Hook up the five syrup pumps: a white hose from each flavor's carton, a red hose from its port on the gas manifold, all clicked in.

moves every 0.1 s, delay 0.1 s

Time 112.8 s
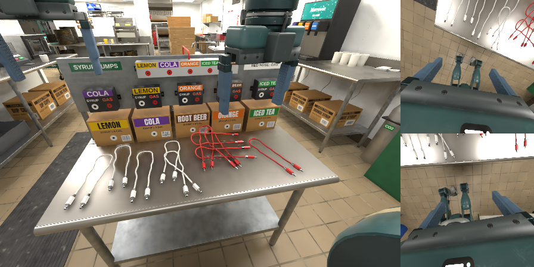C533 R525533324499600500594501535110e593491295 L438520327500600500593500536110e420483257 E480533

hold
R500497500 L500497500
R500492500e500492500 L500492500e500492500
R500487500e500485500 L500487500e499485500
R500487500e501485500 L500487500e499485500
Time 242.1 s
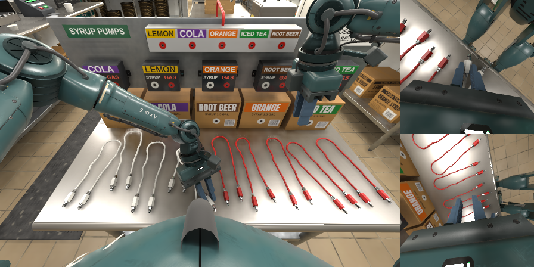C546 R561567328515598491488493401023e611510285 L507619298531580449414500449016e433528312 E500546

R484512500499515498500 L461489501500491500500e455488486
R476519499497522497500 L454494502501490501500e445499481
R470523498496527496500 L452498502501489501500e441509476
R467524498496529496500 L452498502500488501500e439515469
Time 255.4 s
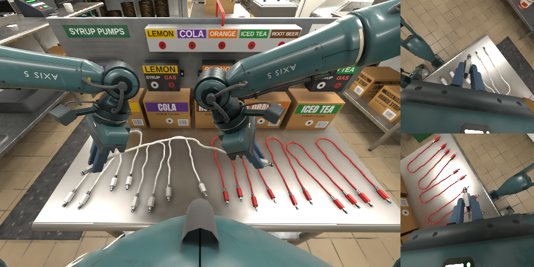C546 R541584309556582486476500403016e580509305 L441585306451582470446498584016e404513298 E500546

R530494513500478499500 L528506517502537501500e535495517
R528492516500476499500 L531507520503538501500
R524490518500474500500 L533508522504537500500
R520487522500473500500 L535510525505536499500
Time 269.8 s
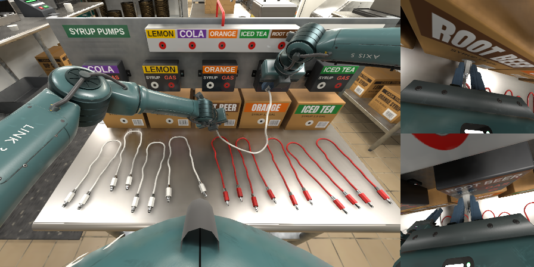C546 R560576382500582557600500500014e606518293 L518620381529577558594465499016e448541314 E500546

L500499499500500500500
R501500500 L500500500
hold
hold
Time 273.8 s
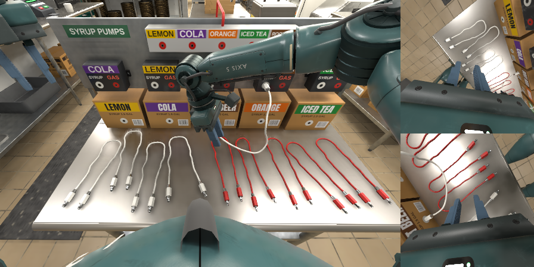C546 R513595332534592483457499410030e558520312 L418544329500600500571500571030e380504265 E500546

R480518471496535492500
R481518470493536492500
R482518471492535493500
R485523475493530495500
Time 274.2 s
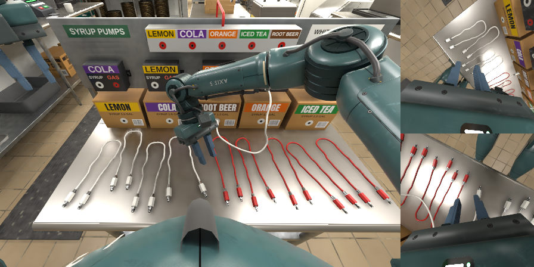C546 R504603319528585456417500445030e552529313 L418545329500600500571500571030e380504265 E500546

R490526482494522497500
R495523490496512498500
R498517497499504499500
R499509500
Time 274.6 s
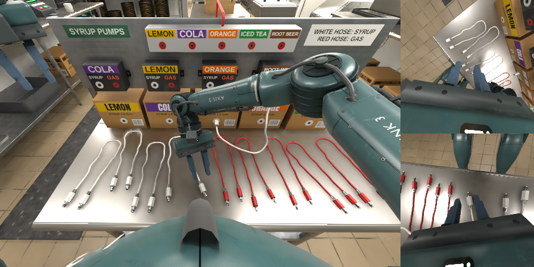C546 R502613314521582446407500463030e551537314 L418545329500600500571500571030e380504265 E500546

hold
R500500500
hold
R500500500
R500504500
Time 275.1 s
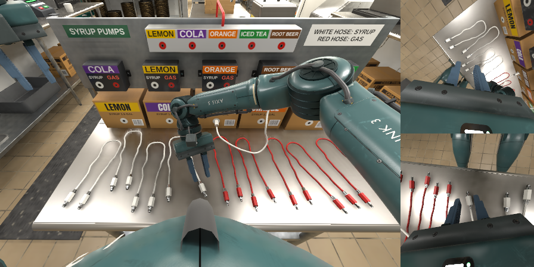C546 R502614314521582447407500463030e551537314 L418545329500600500571500571030e380504265 E500546

R500510500500501500500
R501519500499501500500
R501525499499501500500
R501525499
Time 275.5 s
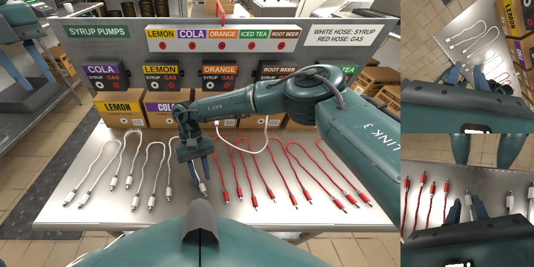C546 R502620314521581446407500464030e550540314 L418545329500600500571500571030e380504265 E500546

R501522499
R501517499
R500512499
R500506500
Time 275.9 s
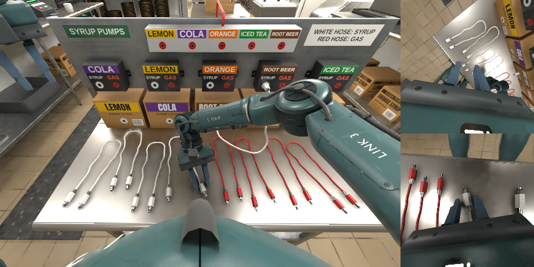C546 R502628314521581445406500465030e549547313 L418545329500600500571500571030e380504265 E500546

R500502500
hold
hold
R500501500500500500470 L502504500501496501500
R500500500 L505509499502491502500
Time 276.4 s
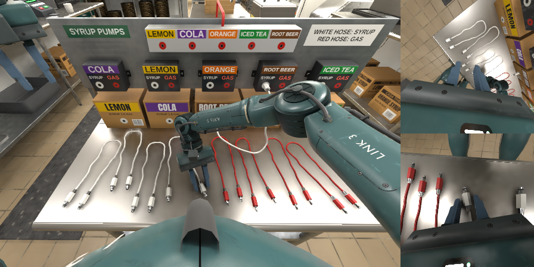C546 R502629314520581445407499464030e549548313 L418545329500600501569500572030e380504265 E500546

L510516498502483504500
L514523497503476505500
L518530496504469507500
R500499500 L520534496504466508500e510498517
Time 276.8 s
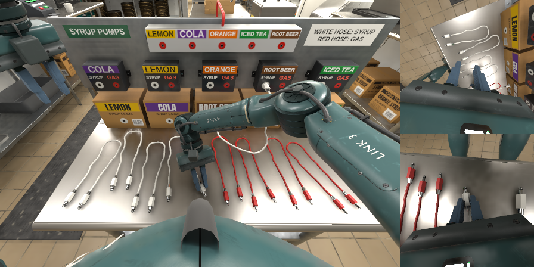C546 R502629314520581445406500465016e549547313 L424555328491599504540501591030e382504267 E500546

R500493500 L522533495503467508500
R500486500 L520529495502469507500e516497523
R500474500 L515520496501477505500e513502520
R501465500e507474502 L511514497500485504500e509503515
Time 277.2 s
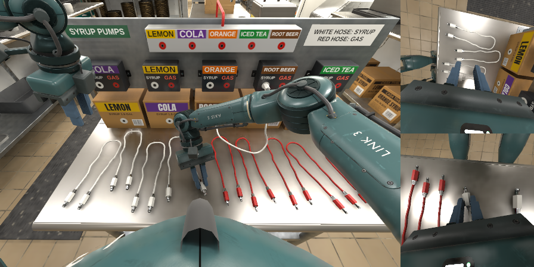C546 R502623314520581445407500464016e550543313 L432567326479598500498500600030e388503277 E500546

R501461500500501500500 L508510497500489503500
R503463500500502500500 L508510497500489502500
R512473501499507500500 L513515496499484503500
R522484502499513500500 L519521494499478505500
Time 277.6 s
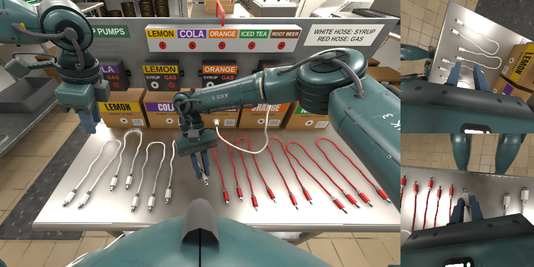C546 R505607314518581445405500469016e557532314 L437572324475597494478500598030e393503283 E500546

R531494503500518500500 L524525493498474507500
R534498503500519500500 L524525492497473506500
R527500503500516500500 L520521493497477505500
R517501502500510500500 L515515495498484503500e513511516
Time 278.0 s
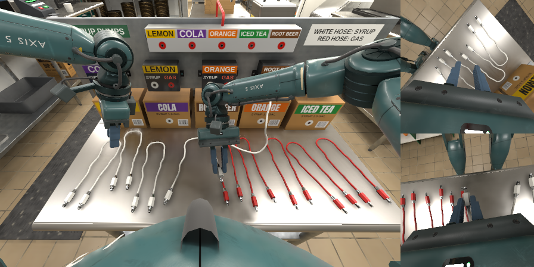C546 R517606315502581442400499495016e574530312 L446583321470593480444500583030e404504293 E500546

R508500500500504499500 L510510496499489502500e505511510
R502500500 L508508497499491501500
R500500500500500500500 L513512495498487502500
L520518492496480503500
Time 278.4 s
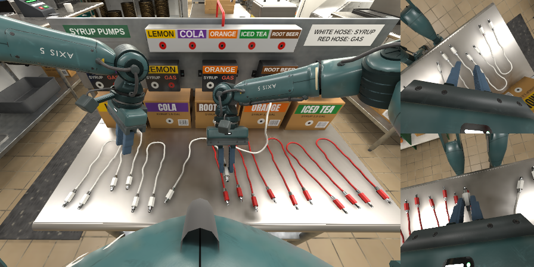C546 R519606315501581442400500499016e577530311 L451587319471592472430500571030e408508298 E500546

L529525489494473504500
L536530487493467504500
L539532485492465504500
L539532485492466503500e518524514
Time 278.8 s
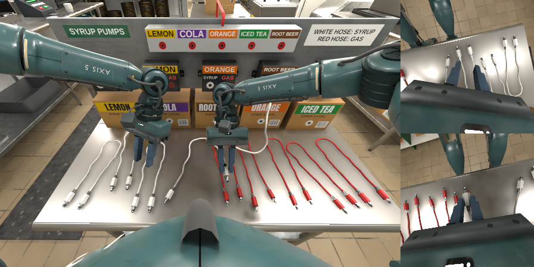C546 R519606315501581442400500499016e577530311 L466600313483586452405500532030e417517306 E500546

L531533488494473501500e514523511
L521531492496482500500
L511525496498491500500
L503517499499497500500
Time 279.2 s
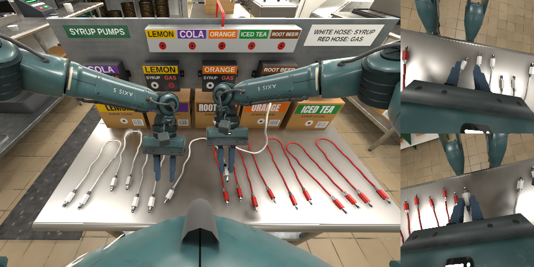C546 R519606315501581442400500499016e577530311 L476613309497582443400499504030e422526310 E500546

L500509500
hold
hold
hold
L500502500500505499500
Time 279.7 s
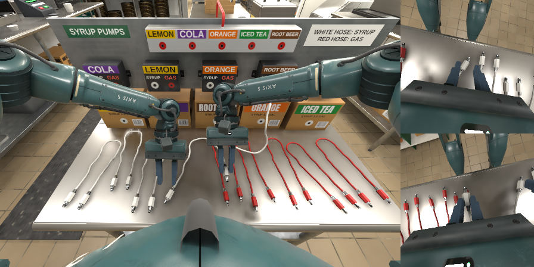C546 R519606315501581442400500499016e577530311 L476615309498582442400499503030e423528310 E500546

L500506499500510499500
L501510498500514500500
L500513498500517500500
L500516498500518500500
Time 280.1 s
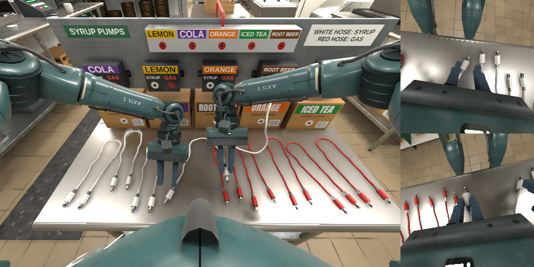C546 R519606315501581442400500499016e577530311 L476618309489582443402500519030e428531312 E500546

L500517498500515500500e515514504
L499517498499509500500e505519502
L498515499500504500500e500518501
L495510501e497510500
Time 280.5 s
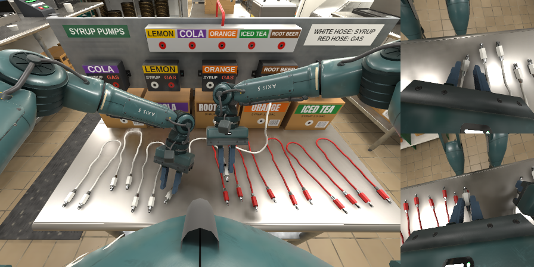C546 R519606315501581442400500499016e577529311 L476625308479581445407501537030e431537313 E500546

L493504503e495501499
L491502503
L492502503
L496505502
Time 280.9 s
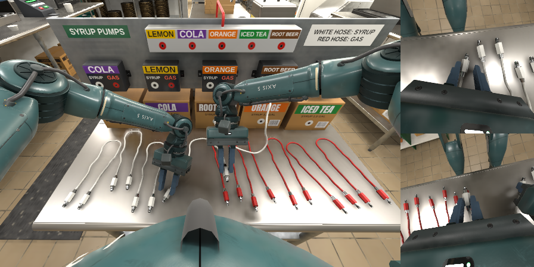C546 R519606315501581442400500499016e577530311 L473628309479581446407500537030e429538313 E500546

L500506500
L502504499
L501502500
hold
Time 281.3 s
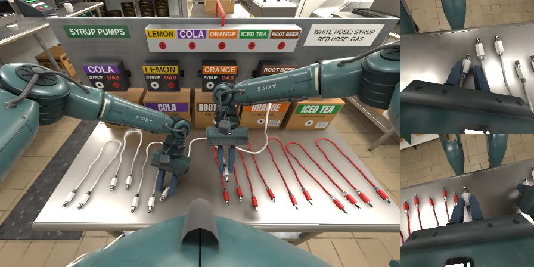C546 R519606315501581442400500499016e577530311 L472629309479581446407500537030e430539313 E500546

hold
L500501500500500500470
hold
hold
hold
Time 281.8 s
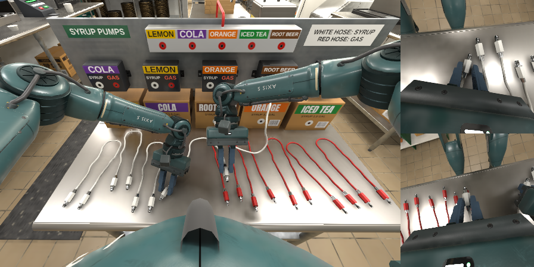C546 R519606315501581442400500499016e577530311 L472629309478581446407500537018e430539313 E500546

hold
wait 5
R502499500 L499497500
R506496500500499500500 L495489499
R514492500500498500500 L488476500500502500500
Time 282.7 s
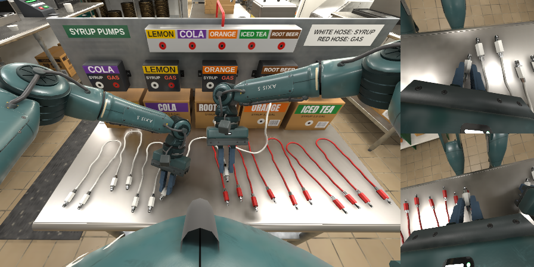C546 R520606315501581442400500499016e577529311 L472629309478581446407500537015e429539313 E500546

R522488499500496500500 L480462500500503500500
R528486499500494500500 L476452499500504500500
R531484498500492500500 L473448499499506500500
R533484497499486500500 L475451499499511501500
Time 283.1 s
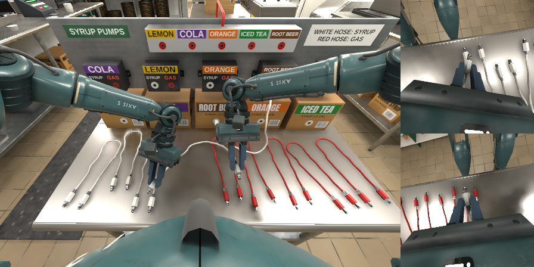C546 R530600315505581442400499491016e586525308 L463611309476582448409500542015e417525308 E500546

R537484496499475500500e510485493 L479456500499519501500e492469489
R537487496500466499500 L486468500500526501500
R532491495500462499500 L492482500500530501500
R528494495499460500500 L498491500500531501500
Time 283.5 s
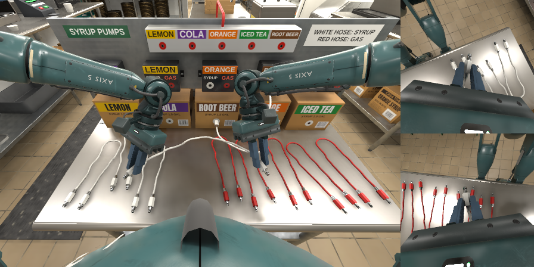C546 R545594313527581449412500453016e589520305 L455595309461582458427500568015e416515305 E500546

R526495497499460500500 L501494501500530501500
R525496499500460500500e506488493 L503493503500531500500
R523498502500461500500 L507492507500531500500
R523499506500460500500 L512490511500532500500
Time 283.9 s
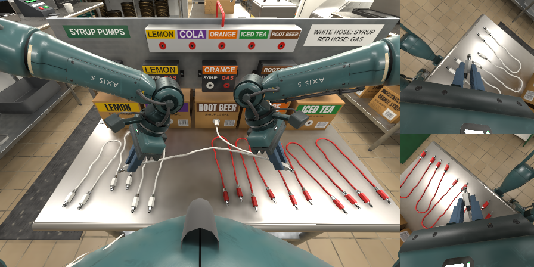C546 R557592312552581474455500411016e592515302 L456591310445581480466500594014e422511305 E500546

R522502511500461500500 L517488514500533500500e518488500
R521504517500461500500 L522486518500535500500e518486499
R520505521500461500500 L528483523501535499500e517487498
R519507526500461500500 L533481527500536499500
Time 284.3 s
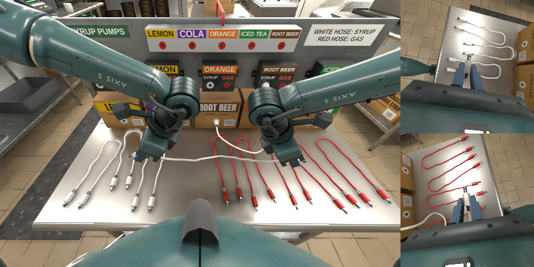C546 R566594318558581508513500401016e600514296 L464586317443582510517500599014e429506305 E500546

R517510530500460500500e536517478 L538478532500537499500
R516512534500461500500e544534473 L542477535499538499500
R515513537500462500500e543536468 L545475537499538499500
R514513540500463500500e532528469 L545477539499537499500
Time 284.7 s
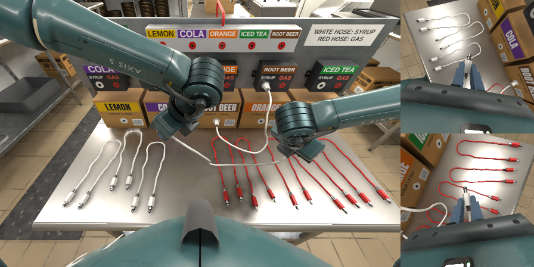C546 R574598331544581538566500425016e616524285 L481576331458583537567500575014e435502304 E500546

R512514542500464500500e526519471 L544480541499536499500
R508516546500465500500e517516480 L542485544499534499500
R504518549500468501500e506513493 L538492548499532500500
R500518550500473501500 L530500550500528500500
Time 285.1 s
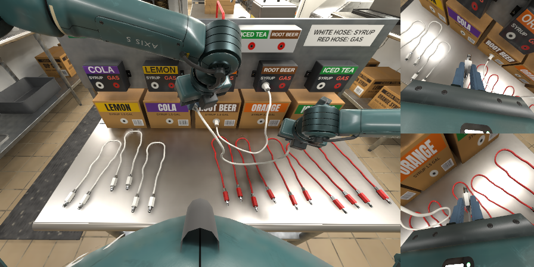C546 R578605350518581555595499469016e623532278 L500568350483584552595500531014e438505306 E500546

R495517547500478501500 L522506547500522500500
R493513537500485500500 L514508537500515499500
R494508525501492500500 L508508524500508499500
R496504514501496501500 L504505513500504500500
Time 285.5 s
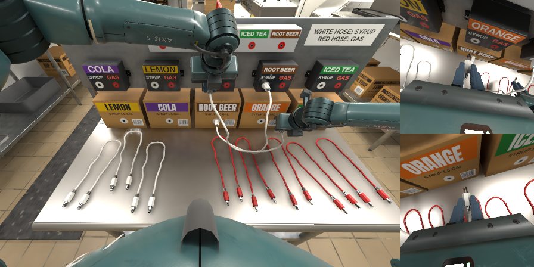C546 R577610366503581558600499496016e620533283 L509570366498584554600500504014e441511308 E500546

R498501506500499501500 L501503505
hold
R499500500
hold
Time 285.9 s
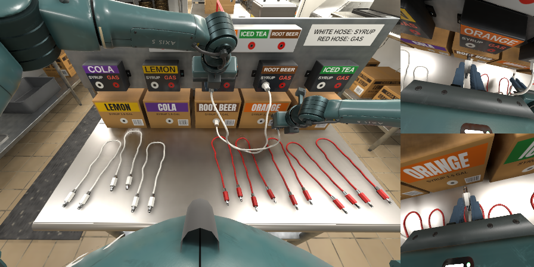C546 R576611370500581559600500500016e618534285 L510571370500584554600500500014e442513309 E500546

R498502501
R495504502
R490506504
R484510506
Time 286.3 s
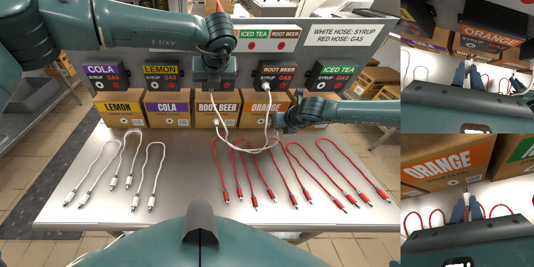C546 R575612370500581559600500500016e617534286 L510571370500584554600500500014e442513309 E500546

R482512508
R485512510501499500500
R490509510
R495506509
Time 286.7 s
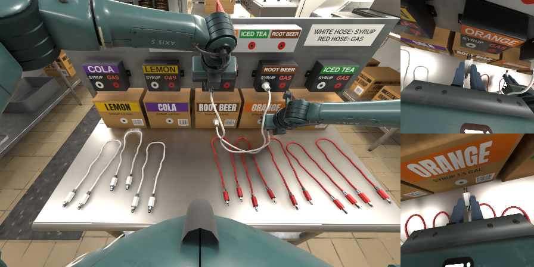C546 R568617374500581559600500500016e612537292 L510571370500584554600500500014e442513309 E500546

R499503508
R501502507
R500501508
R499499508
